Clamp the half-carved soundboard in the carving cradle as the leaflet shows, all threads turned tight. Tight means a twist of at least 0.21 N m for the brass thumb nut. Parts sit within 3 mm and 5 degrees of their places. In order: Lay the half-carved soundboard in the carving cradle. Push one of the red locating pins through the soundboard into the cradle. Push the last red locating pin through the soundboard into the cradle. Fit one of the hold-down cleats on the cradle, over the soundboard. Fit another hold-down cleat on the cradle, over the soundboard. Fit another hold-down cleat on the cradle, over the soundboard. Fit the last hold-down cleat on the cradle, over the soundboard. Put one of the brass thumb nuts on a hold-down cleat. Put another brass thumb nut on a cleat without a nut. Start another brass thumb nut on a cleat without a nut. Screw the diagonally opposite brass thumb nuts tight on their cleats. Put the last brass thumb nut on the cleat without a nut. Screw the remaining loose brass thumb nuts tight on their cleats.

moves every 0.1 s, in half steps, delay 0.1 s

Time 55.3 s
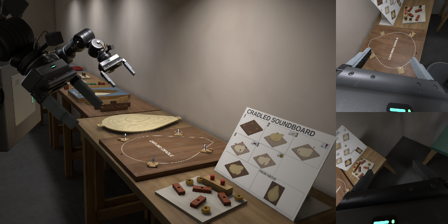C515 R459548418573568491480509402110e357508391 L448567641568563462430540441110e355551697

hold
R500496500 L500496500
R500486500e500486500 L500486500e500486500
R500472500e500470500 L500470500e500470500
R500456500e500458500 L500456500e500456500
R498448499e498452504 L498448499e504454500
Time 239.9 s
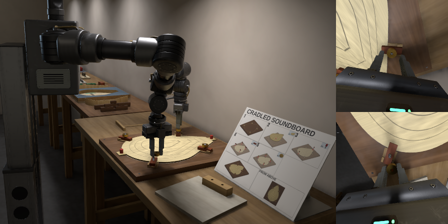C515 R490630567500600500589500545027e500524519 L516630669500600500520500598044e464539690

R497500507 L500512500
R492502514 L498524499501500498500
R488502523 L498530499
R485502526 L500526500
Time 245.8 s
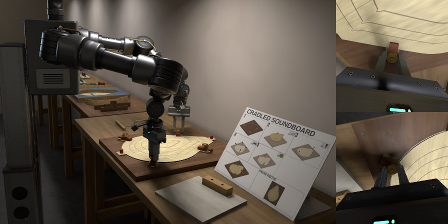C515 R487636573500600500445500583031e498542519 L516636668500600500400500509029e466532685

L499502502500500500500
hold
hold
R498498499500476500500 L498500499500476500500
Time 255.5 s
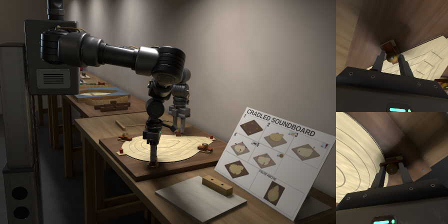C515 R487637573500600500504500400038e500533524 L516637668500600500581500441038e462547688

R500500500500378500500e502480512 L500500500500378500500e496510498
R498500499502378501500 L500500500500380500500e497498501
R498500499500378500500e501494503 L500498500500380500500
R500500500500380500500 L500498500500380500500e497500501
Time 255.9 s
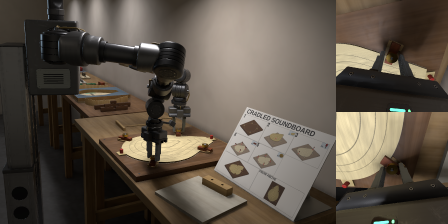C515 R487637573500600500577500437038e500530526 L516637669500600500598500521038e462549688

R500500500500380500500 L498500499500378500500e499498502
R500498500500380500500e500498500 L500500500500380500500
R498500499500378500500e499510491 L500500500498380499500e499502502
R500500500500378500500 L498500499498378499500e500498504
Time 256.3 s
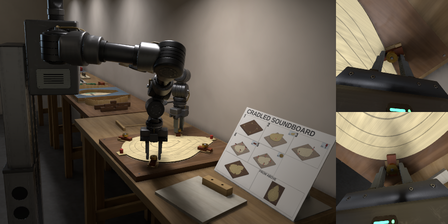C515 R487637573500600500599500514038e500529527 L516637669500600500551500586038e462549687

R500500500500378500500 L500498500500378500500
R500498500500378500500e500502496 L500498500500378500500e501500498
R498500499500378500500 L498502499500378500500
R500500500500404500500 L500500500500404500500
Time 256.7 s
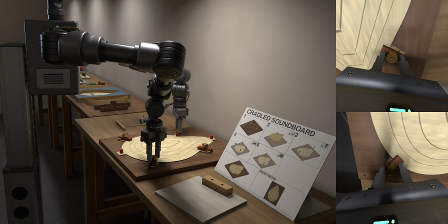C515 R487637573500600500556500583038e500529527 L516637669500600500470500595038e462550687

R500500500500448500500 L498500499498448499500
hold
L499500502500498500500
hold
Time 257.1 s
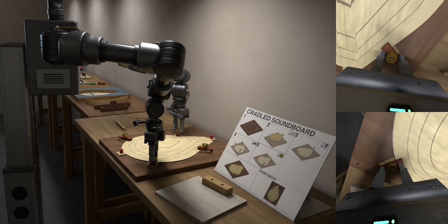C515 R487637573500600500525500597038e500529527 L515637669501600500440501580038e461551688

hold
hold
hold
hold
R502500501
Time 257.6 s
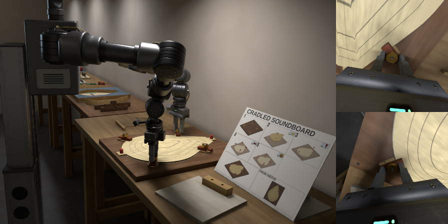C515 R487637573500600500525500597038e500529527 L516637669500600500440500580038e461551687

hold
R500500500
hold
hold
R500500500500500500462 L500500500500500500462
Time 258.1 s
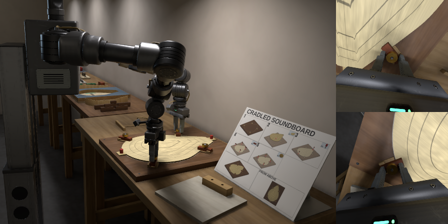C515 R487637573500600500525500597038e500529527 L516637669500600500440500580038e461551688

hold
hold
hold
hold
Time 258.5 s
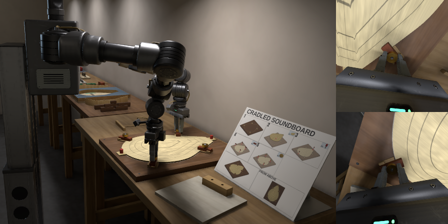C515 R487637573500600500525500597027e500529527 L516637669500600500440500580027e461551687

hold
R500500500500524500500 L500500500500524500500
R500500500500570500500 L500500500500570500500
R500500500500606500500 L500500500500606500500
R500500500500618500500 L500500500500618500500e505476504
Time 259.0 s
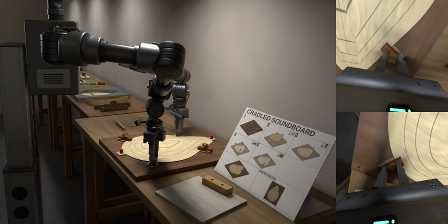C515 R487637573500600500544500590027e500530526 L516637669500600500457500590027e462550687

R500500500500620500500 L500500500500620500500
R500500500500622500500 L500500500502622501500
R500500500500620500500e497514490 L500500500502620501500
R500500500500620500500 L500498500501620498500
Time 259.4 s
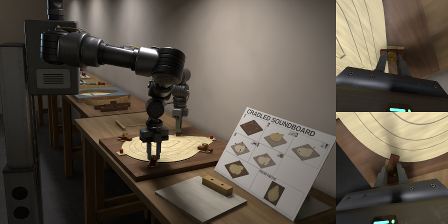C515 R487637573500600500596500528027e500534523 L516637669500600500538500592027e463546688

R500500500500620500500 L500498500501620498500
R500500500500620500500 L500498500503620499500
R500500500500622500500e497514492 L500498500503622499500
R500500500500622500500 L500498500503622499500
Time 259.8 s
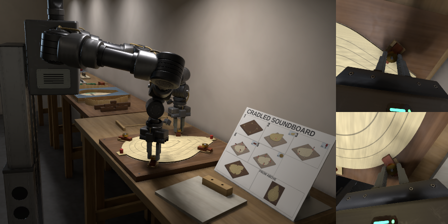C515 R487637573500600500585500448027e499538521 L516637669500600500594500534027e464542688

R500500500500622500500 L500498500501622498500e510466496
R500500500500622500500 L500498500501622498500
R500500500500622500500 L500498500501620498500
R500500500500622500500e497512492 L500498500501620498500e505482498
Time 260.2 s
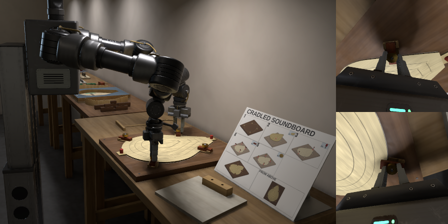C515 R487637573500600500508500400027e498542519 L516637669500600500583500444027e465535686

R500500500500622500500 L500498500501620498500e502492501
R500500500500622500500e502492501 L500498500501622498500e501498503
R500500500500622500500 L500498500501622498500e501498503
R500498500500620500500 L500498500500622500500e497500501
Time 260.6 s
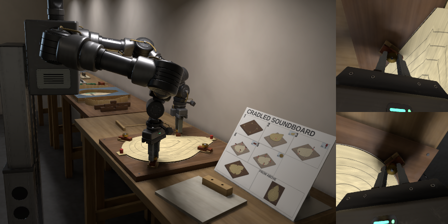C515 R487637573500600500439500421027e498543519 L516637669500600500525500403027e466534686

R500498500500620500500e500502500 L500498500500620500500e497502501
R500498500500622500500e502490505 L500498500501622498500e501496503
R500498500500622500500 L500498500501622498500e502496501
R500498500500622500500 L500498500500622500500e498498499
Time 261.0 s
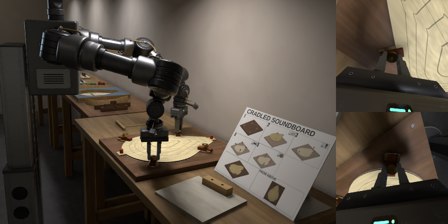C515 R487637573500600500400500492027e498542519 L516637669500600500445500417027e466534686

R500498500500622500500e498504499 L500498500502622501500e499500497
R500498500500620500500e502490505 L500498500503620499500e500500500
R498498499500596500500 L500498500501596498500
R498498499500550500500 L500498500500550500500
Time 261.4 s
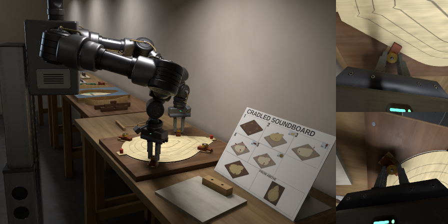C515 R487637573500600500428500569027e498542519 L516637669500600500401500486027e466534686

R498498499500516500500 L500498500500516500500
hold
hold
hold
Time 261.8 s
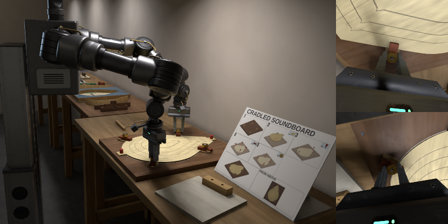C515 R487637573500600500445500583027e498542519 L516637669500600500400500509027e466533685

hold
R500498500500500500511 L500498500500500500511
hold
L498498499
hold
R500500500500476500500 L497500501500474500500
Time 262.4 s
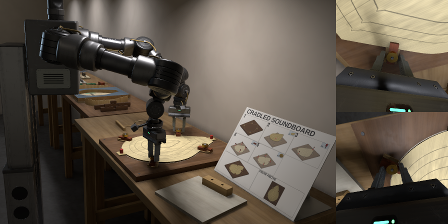C515 R487637573500600500445500583038e498542519 L516637669500600500400500509038e466533685

R500500500500432500500 L499500502500430500500
R498500499500396500500e504482510 L500500500500396500500
R498500499500382500500 L500500500500384500500
R500500500500380500500 L499500502500380500500
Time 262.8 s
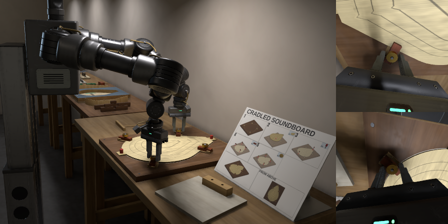C515 R487637573500600500417500556038e498541519 L516637669500600500405500469038e465536686

R500500500500380500500 L499500502500378500500
R500500500500380500500e505482515 L500500500500378500500
R498500499500380500500 L499500497500380500500
R500498500501380498500 L498500499500380500500
